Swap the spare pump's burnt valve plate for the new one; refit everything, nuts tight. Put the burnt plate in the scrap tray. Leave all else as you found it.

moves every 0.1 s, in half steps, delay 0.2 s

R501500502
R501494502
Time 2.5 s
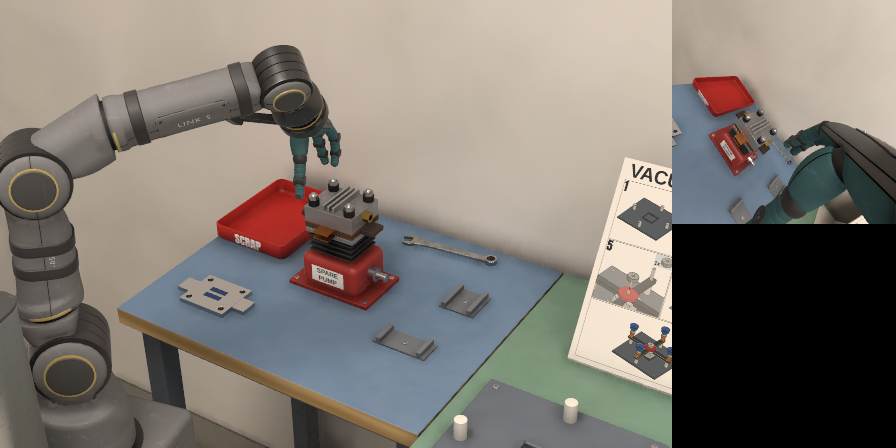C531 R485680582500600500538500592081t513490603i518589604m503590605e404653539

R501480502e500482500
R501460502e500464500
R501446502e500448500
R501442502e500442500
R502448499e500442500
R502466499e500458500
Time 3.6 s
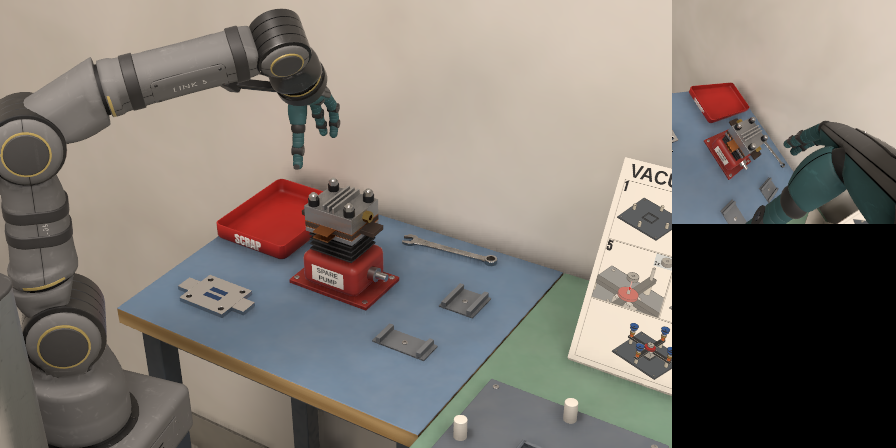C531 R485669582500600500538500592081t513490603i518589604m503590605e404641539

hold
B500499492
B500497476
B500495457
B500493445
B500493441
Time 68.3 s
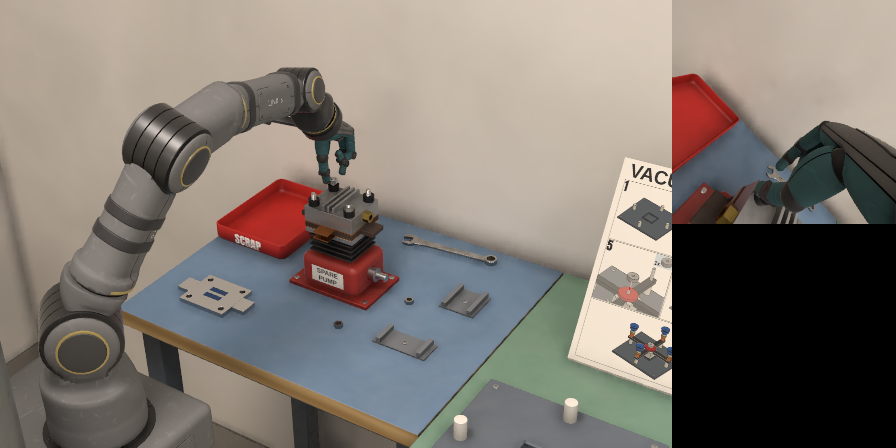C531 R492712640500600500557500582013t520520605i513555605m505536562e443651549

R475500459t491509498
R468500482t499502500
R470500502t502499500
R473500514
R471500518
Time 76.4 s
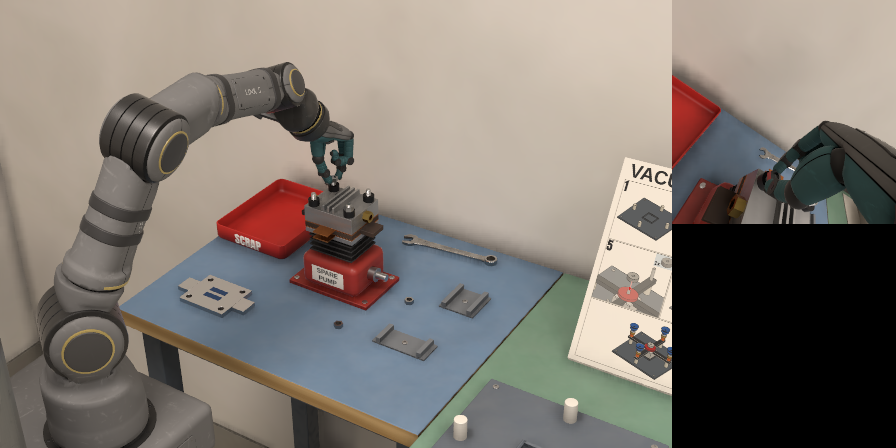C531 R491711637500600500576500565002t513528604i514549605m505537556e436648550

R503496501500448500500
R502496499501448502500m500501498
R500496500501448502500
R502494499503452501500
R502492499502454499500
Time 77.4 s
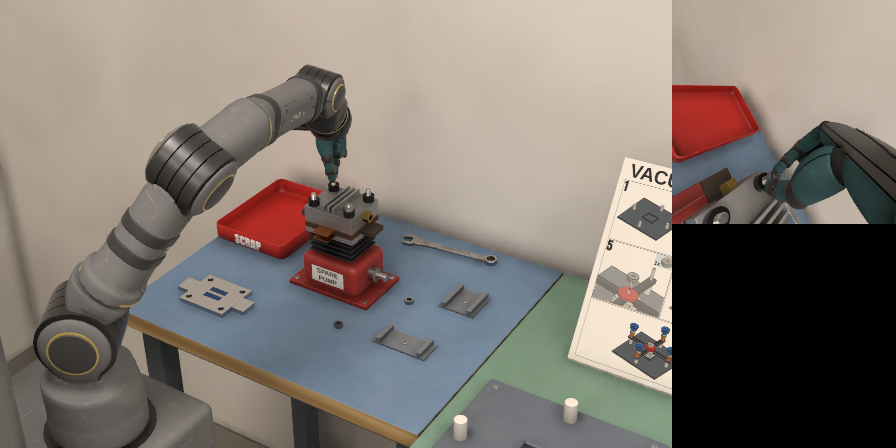C531 R491709637501600500524500597003t513528604i514549605m505538552e450655542

R492480418501500502500
R489490389e452468414
R487498370e442472401
R487518368e445482402
R487546379498502501500e455494410
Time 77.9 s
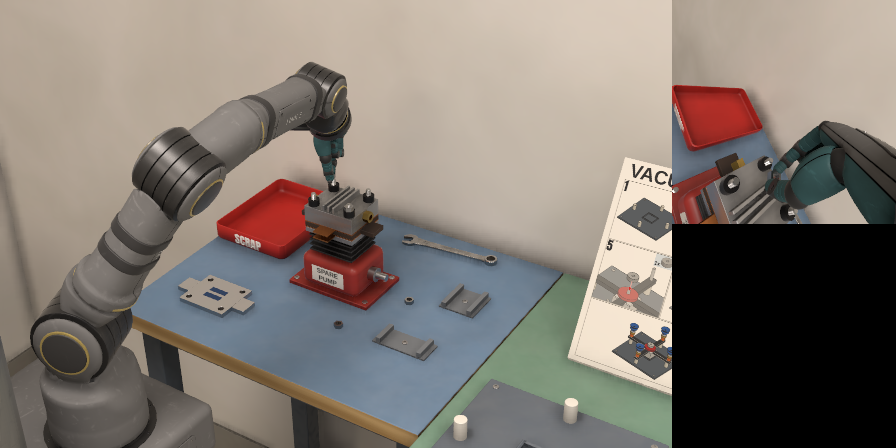C531 R489705627500600501521499598003t513529604i514549605m505538552e446652534

R488578396e473506425
R490604415
R492620429
R494626437t503510497
R495626441
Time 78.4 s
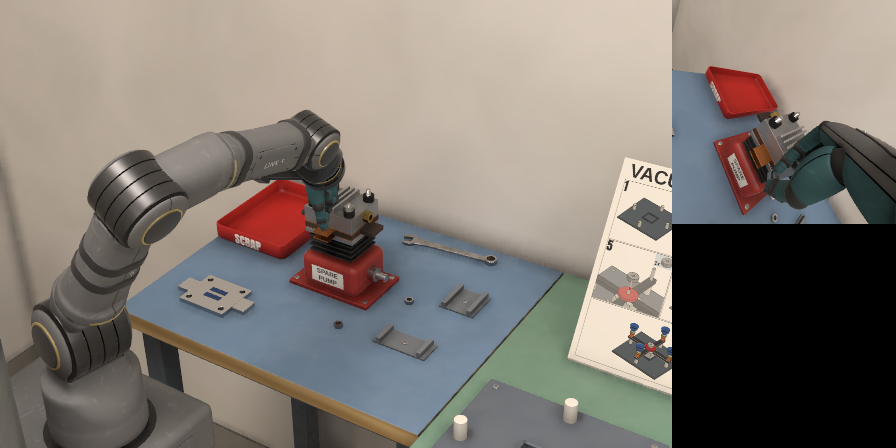C531 R487714604500600500522499598003t513529604i514549605m505538552e438651516

R494624443498502501500
R495616450
R495602459
R496582471500500500500
R497562484
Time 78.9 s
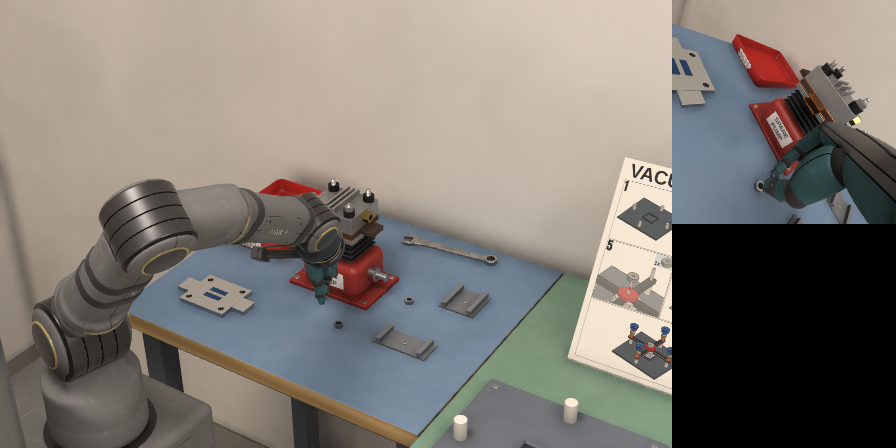C531 R486739592500600500522500597003t514528604i514549605m505538552e442656510

R499542494
R499524498
hold
hold
Rt500510497
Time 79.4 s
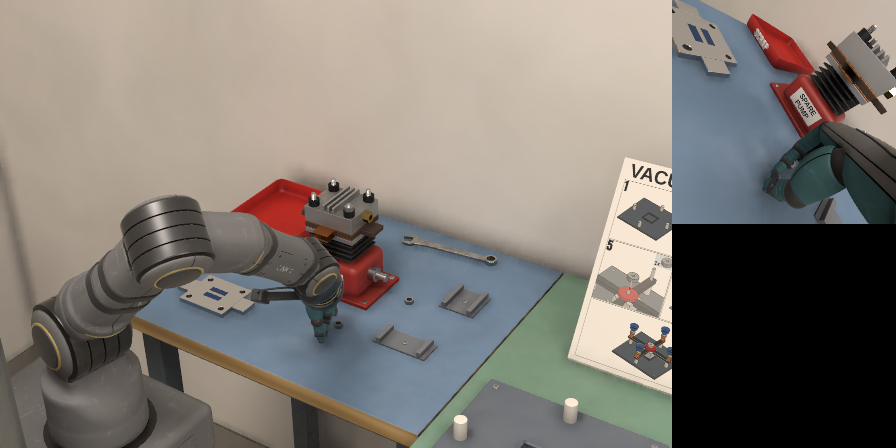C531 R485751589500600500522500598003t514528604i514549605m505538552e447659509

hold
Rt500507498i501494498
Rt500502499i500498499
Rt501499500i500501500
Rt501498500i500501500
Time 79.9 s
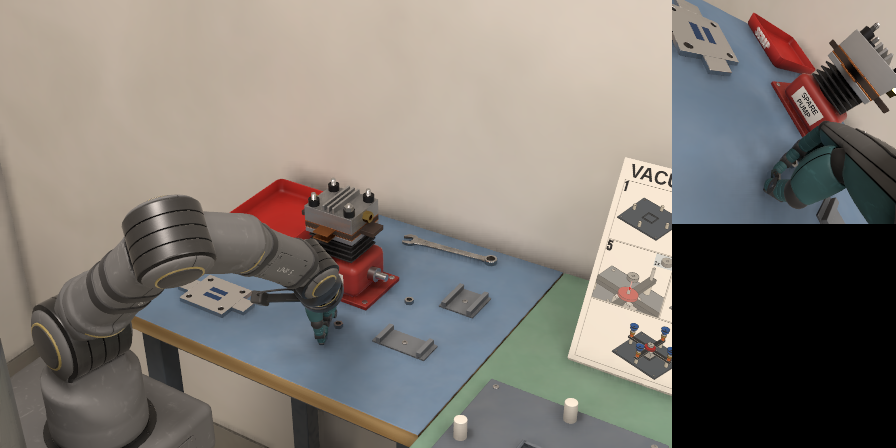C531 R485752588500600500522500597003t513529604i514550605m505538552e447659509

Rt501498500i500502500
Rt500498500i500502500
Rt500498500i500502500
Ri500502500m500499504
Rt499498500i499502500m500498506
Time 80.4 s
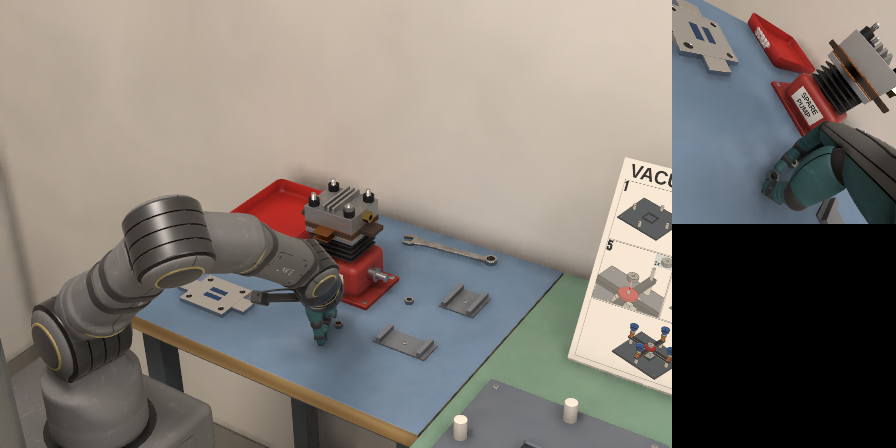C531 R485752588500600500522500597007t514526604i513552605m505538552e447659509

R501498502m500498506
R501496502
R501484502i500501500m500500502
R501470502m500500502
R505446506500504500500
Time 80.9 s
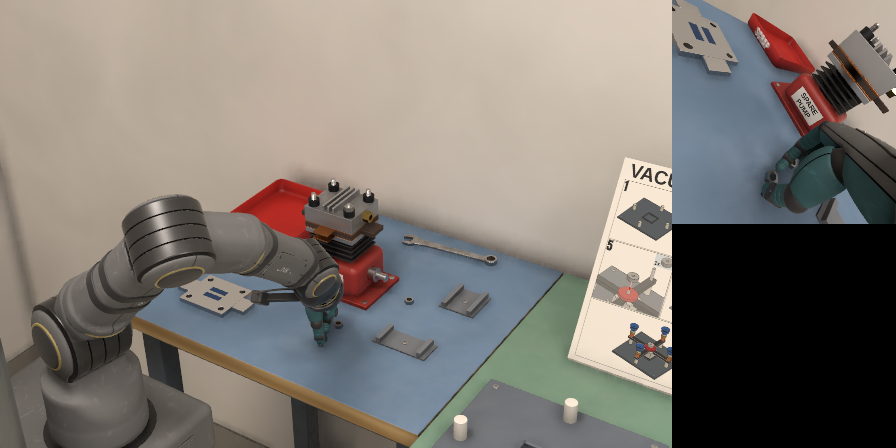C531 R485751589500600500522500597009t513524604i513555605m505535558e447659509

R509426516500508500500m500500502
R517406528500516500500
R522392538500522500500m500501501
R525382546500526500500m500501501
R527378549500526500500
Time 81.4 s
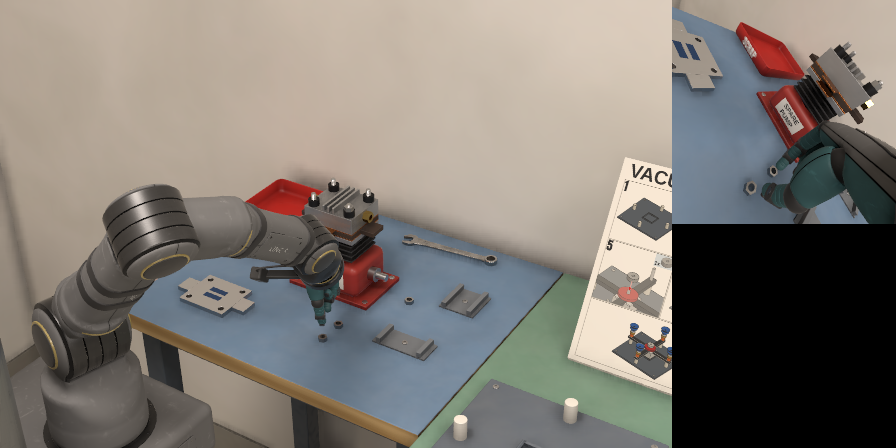C531 R486741590500600500526500597010t513523604i513556605m506535561e442655510

R527376551500526500500m500501501
R528380553500528500500
R534396566501528502500
R542418578500528500500
R544454579500524500500
